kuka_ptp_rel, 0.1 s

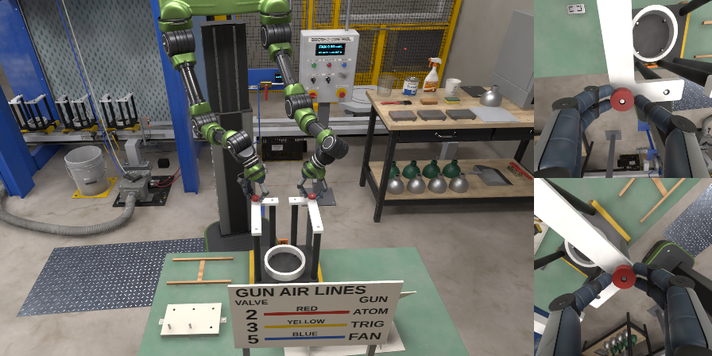R joints -18 28 80 14 -70 159, 657 -4 345, 0 0 -100, -78 -63 0, 28, tips 0 -23 144, 12 22 146, -12 21 147. L joints 5 47 47 38 -109 71, 699 217 345, 0 0 -100, -36 -93 0, 28, tips 0 23 145, 12 -22 147, -12 -22 146. Torso joints 835. Base. Camera 1797 -202 1221, -81 17 -56, 22 98 -2

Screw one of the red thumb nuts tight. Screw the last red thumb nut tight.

R: PTP_REL {A1 0.94, A2 1.69, A3 -2.80, A4 5.79, A5 -4.99, A6 -11.58}
R: GRIP(28.8)
L: PTP_REL {A1 0.04, A2 -2.98, A3 5.38, A4 -0.20, A5 5.52, A6 10.35}
L: GRIP(29.4)
